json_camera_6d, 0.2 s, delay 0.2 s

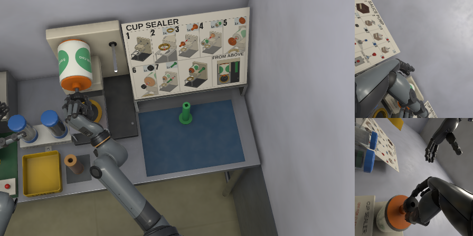R -320 -62 1274, -15 -92 36, -76 -12 -64, 23, tips 16 16 124, 25 66 125, 6 45 64, -14 42 56. L -456 7 1093, 73 -67 9, 66 67 -35, 96, tips 17 13 122, 29 -106 123, 6 -107 125, -18 -107 121. Base. Camera 2228, 1 -36 -93
{"right": {"position": [-0.320, -0.062, 1.274], "rotation": [-0.631, 0.371, 0.681, -0.760, -0.121, -0.639], "gripper": 0.023, "thumb": [0.016, 0.016, 0.124], "index": [0.025, 0.066, 0.125], "middle": [0.006, 0.045, 0.064], "ring": [-0.014, 0.042, 0.056]}, "left": {"position": [-0.456, 0.007, 1.093], "rotation": [-0.172, -0.316, -0.933, 0.659, 0.667, -0.348], "gripper": 0.096, "thumb": [0.017, 0.013, 0.122], "index": [0.029, -0.106, 0.123], "middle": [0.006, -0.107, 0.125], "ring": [-0.018, -0.107, 0.121]}, "base": [0.000, 0.000, 0.000]}

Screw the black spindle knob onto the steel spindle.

{"right": {"position": [-0.321, -0.071, 1.278], "rotation": [-0.631, 0.372, 0.681, -0.760, -0.122, -0.638], "gripper": 0.008, "thumb": [0.019, 0.032, 0.121], "index": [0.024, 0.051, 0.120], "middle": [0.006, 0.045, 0.064], "ring": [-0.013, 0.042, 0.056]}, "left": {"position": [-0.456, 0.006, 1.093], "rotation": [-0.172, -0.317, -0.933, 0.659, 0.667, -0.348], "gripper": 0.096, "thumb": [0.017, 0.013, 0.122], "index": [0.029, -0.106, 0.124], "middle": [0.006, -0.107, 0.125], "ring": [-0.018, -0.107, 0.121]}, "base": [0.000, 0.000, -0.001]}
